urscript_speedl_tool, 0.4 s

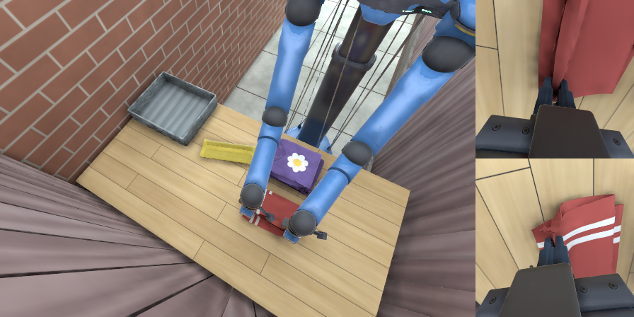R 25 922 188, 0 100 0, 50 0 87, 5. L 178 922 100, 0 100 0, 50 0 87, 12. Base. Camera 977, -3 91 41, 100 3 0

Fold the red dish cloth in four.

speedl(in_tool([-0.002, -0.018, 0.061, 0.00, 0.00, 0.00]), a=5) # right
rq_move(255) # right
speedl(in_tool([0.000, -0.020, 0.062, 0.00, 0.00, 0.00]), a=5) # left
rq_move(236) # left
set_base([0.000, 0.000, 0.000])
